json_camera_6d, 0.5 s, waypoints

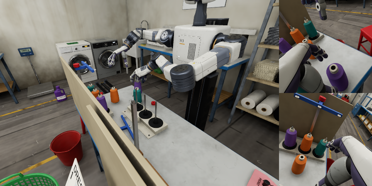R -144 -193 962, -4 98 19, -91 4 -42, 96, tips 15 -12 123, 21 106 124, 4 106 125, -13 107 122, -28 104 102. L -6 -94 1008, -14 66 74, 98 -2 20, 73, tips 15 -3 124, 24 -91 125, 6 -91 125, -10 -40 66, -22 -39 59. Camera 535, -4 -87 -49
{"right": {"position": [-0.144, -0.193, 0.962], "rotation": [0.418, 0.189, -0.888, -0.907, 0.041, -0.419], "gripper": 0.096, "thumb": [0.015, -0.012, 0.123], "index": [0.021, 0.106, 0.124], "middle": [0.004, 0.106, 0.125], "ring": [-0.013, 0.107, 0.122], "little": [-0.028, 0.104, 0.102]}, "left": {"position": [-0.006, -0.094, 1.008], "rotation": [-0.143, -0.748, 0.648, 0.980, -0.017, 0.197], "gripper": 0.073, "thumb": [0.015, -0.003, 0.124], "index": [0.024, -0.091, 0.125], "middle": [0.006, -0.091, 0.125], "ring": [-0.010, -0.040, 0.066], "little": [-0.022, -0.039, 0.059]}}

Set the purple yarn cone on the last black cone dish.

{"right": {"position": [-0.144, -0.193, 0.962], "rotation": [0.418, 0.188, -0.889, -0.907, 0.041, -0.418], "gripper": 0.096, "thumb": [0.015, -0.012, 0.123], "index": [0.021, 0.106, 0.124], "middle": [0.004, 0.106, 0.125], "ring": [-0.013, 0.107, 0.122], "little": [-0.028, 0.104, 0.102]}, "left": {"position": [-0.012, -0.061, 1.045], "rotation": [-0.143, -0.748, 0.648, 0.980, -0.017, 0.197], "gripper": 0.074, "thumb": [0.015, -0.003, 0.124], "index": [0.024, -0.090, 0.125], "middle": [0.006, -0.090, 0.125], "ring": [-0.010, -0.040, 0.066], "little": [-0.022, -0.039, 0.059]}}
